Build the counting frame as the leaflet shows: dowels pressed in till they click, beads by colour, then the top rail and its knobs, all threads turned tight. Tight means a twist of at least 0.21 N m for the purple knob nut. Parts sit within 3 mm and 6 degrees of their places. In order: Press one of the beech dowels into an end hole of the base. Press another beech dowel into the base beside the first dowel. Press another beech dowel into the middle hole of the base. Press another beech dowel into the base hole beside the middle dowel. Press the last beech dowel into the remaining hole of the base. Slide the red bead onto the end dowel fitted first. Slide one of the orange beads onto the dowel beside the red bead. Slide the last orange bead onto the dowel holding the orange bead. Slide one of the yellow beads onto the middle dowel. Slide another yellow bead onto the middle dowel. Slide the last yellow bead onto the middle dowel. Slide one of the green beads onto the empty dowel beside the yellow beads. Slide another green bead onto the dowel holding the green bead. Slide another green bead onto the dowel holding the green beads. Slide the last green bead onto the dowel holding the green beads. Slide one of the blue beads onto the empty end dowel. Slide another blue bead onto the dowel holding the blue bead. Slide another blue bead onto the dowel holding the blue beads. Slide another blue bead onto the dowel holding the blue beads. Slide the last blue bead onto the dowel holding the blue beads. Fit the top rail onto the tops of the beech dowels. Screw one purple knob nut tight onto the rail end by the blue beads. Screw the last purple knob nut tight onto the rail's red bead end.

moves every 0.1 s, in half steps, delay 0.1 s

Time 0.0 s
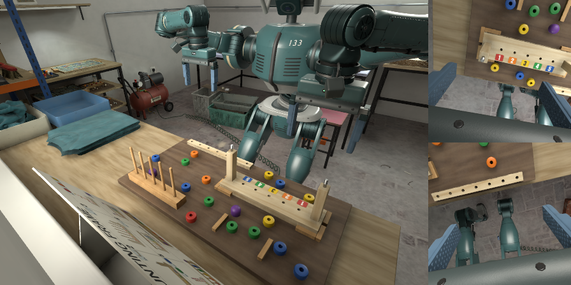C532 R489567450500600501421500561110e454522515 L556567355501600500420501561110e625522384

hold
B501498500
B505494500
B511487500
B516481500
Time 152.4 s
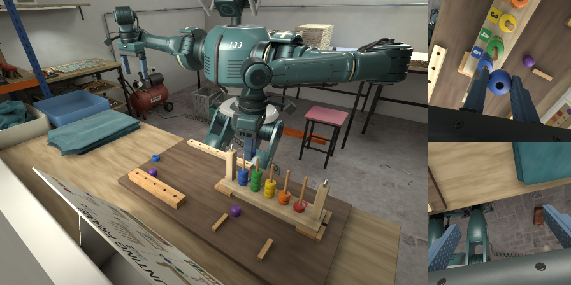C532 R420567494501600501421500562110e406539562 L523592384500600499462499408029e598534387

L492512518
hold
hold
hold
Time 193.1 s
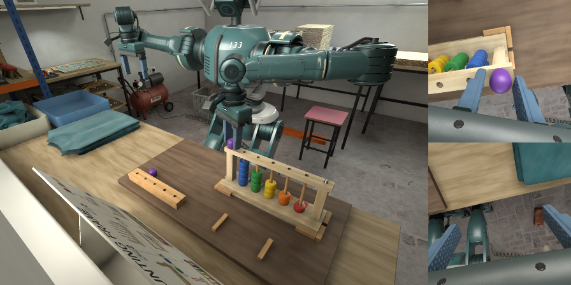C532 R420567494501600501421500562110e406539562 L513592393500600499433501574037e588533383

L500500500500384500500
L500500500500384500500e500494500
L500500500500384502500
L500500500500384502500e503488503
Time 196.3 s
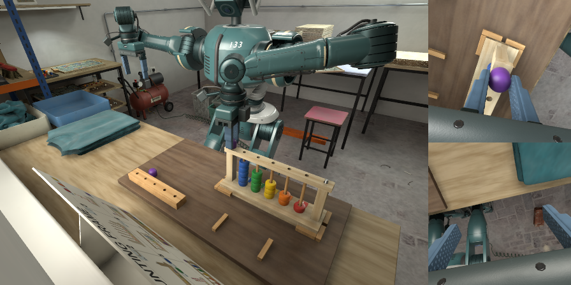C532 R420567494501600501421500562110e406539562 L514592393501600499549500587027e587525384

L500500500500564500500
L500500500500592500500e502504500
L500500500500606500500
L500500500500614500500
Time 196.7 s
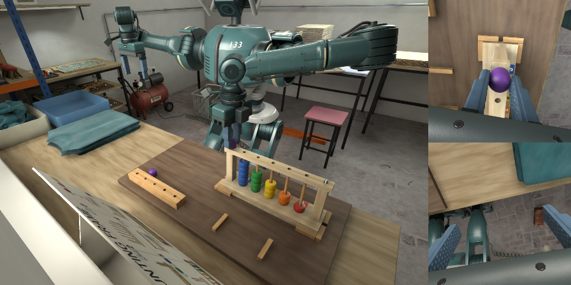C532 R420567494501600501421500562110e406539562 L514592393500600499585500552027e587526384

L500500500500616500500e498508499
L500500500500616500500
L500498500500616500500
L500498500500616500500e500502500
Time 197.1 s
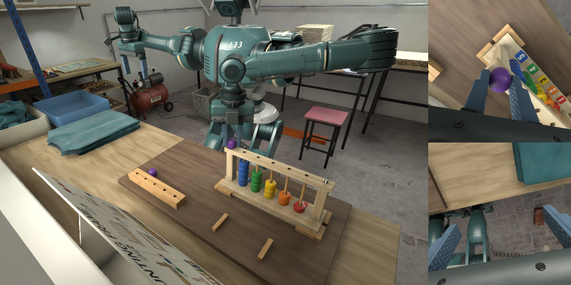C532 R420567494501600501421500562110e406539562 L513592393500600499596500471027e588528384

L500498500500616498500
L500498500500616498500
L500500500500616500500
L501498498500616500500e504504499
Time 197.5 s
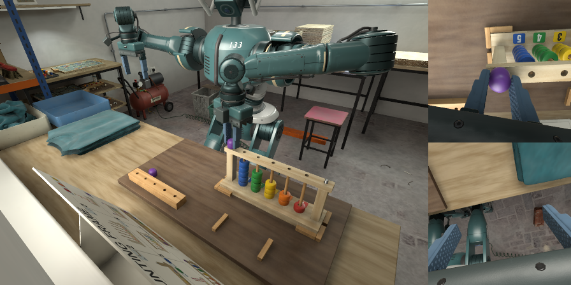C532 R420567494501600501421500562110e406539562 L513592394501600500551499414027e587529383

L502498500500616500500
L502500500500616500500
L501500498500616500500e502506500
L501500498500616500500
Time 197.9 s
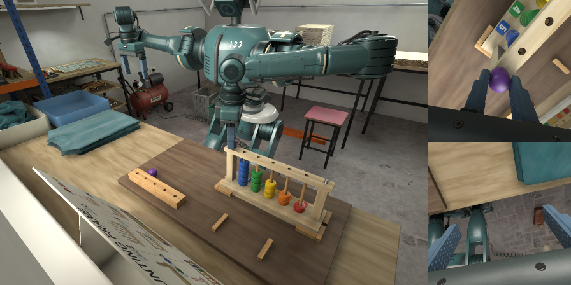C532 R420567494501600501421500562110e406539562 L513592394500600500459500409027e587531383

L500498498498616500500
L500498498498616500500e500502500
L500498498498616500500
L500498498500616500500
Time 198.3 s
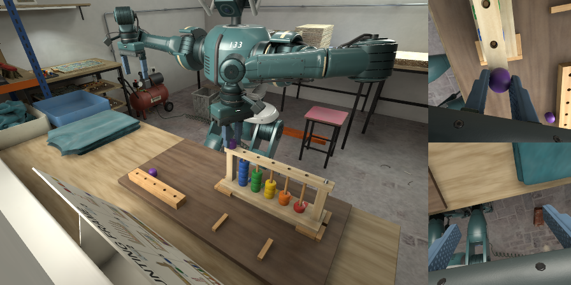C532 R420567494501600501421500562110e406539562 L513592394500600500405500470027e587532383

L500498498500616500500e504502499
L500498498498616500500
L500498500498616500500
L502500500500616500500
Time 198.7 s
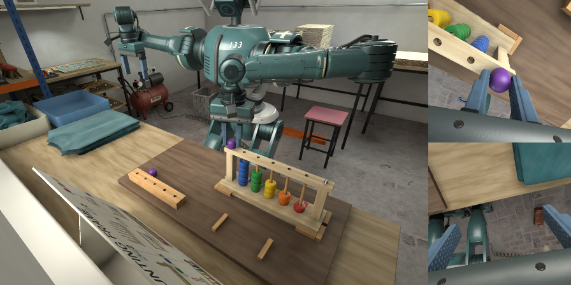C532 R420567494501600501421500562110e406539562 L513592393500600500409500542027e587533383

L502498500500614500500e498502500
L500498500500600500500
L500498500498580500510
L500500500498546500500
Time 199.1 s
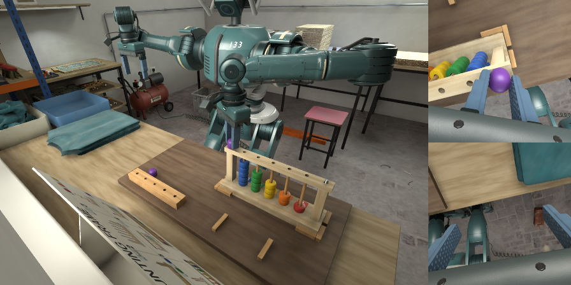C532 R420567494501600501421500562110e406539562 L513592393500600500474500597027e588535382

hold
hold
L500500500500494498500
L500500500502470500500
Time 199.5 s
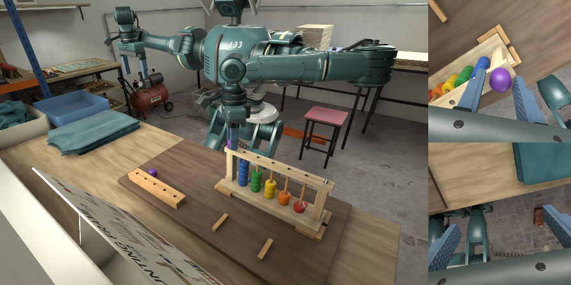C532 R420567494501600501421500562110e406539562 L513592393500600499487501599037e588535382

L500500500502440500500
L500500500500412500500e502490501
L500500500500394500500
L500500500500386500500
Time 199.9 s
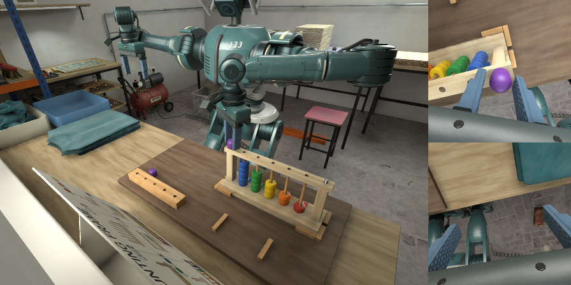C532 R420567494501600501421500562110e406539562 L513592393500600499442501581037e588533383

L500500500500384500500
L500500500500384500500e500490502
L500500500500384500500
L500500500500384500500
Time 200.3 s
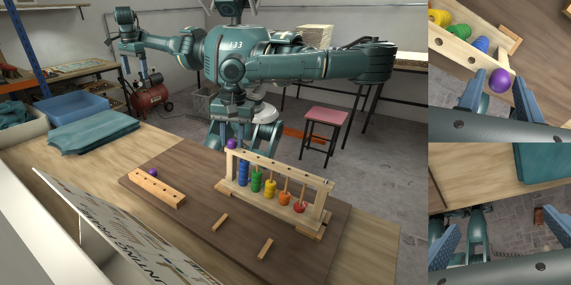C532 R420567494501600501421500562110e406539562 L513592393500600500402500521037e587533383

L500500500500384502500
L500500500500384502500e499492502
L500500500500384500500
L500498500500384500500
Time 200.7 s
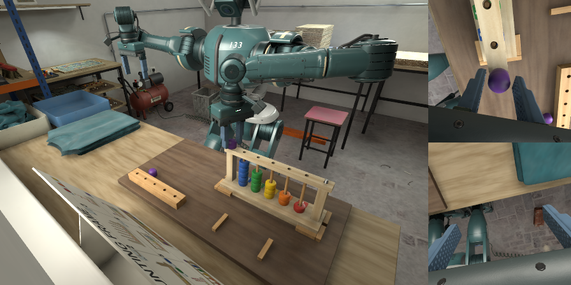C532 R420567494501600501421500562110e406539562 L514592393500600500420500440037e588532383

L500500500500384500500e500492502
L500500500500384500500
L500500500500384500500
L500500500500384500500e502490501
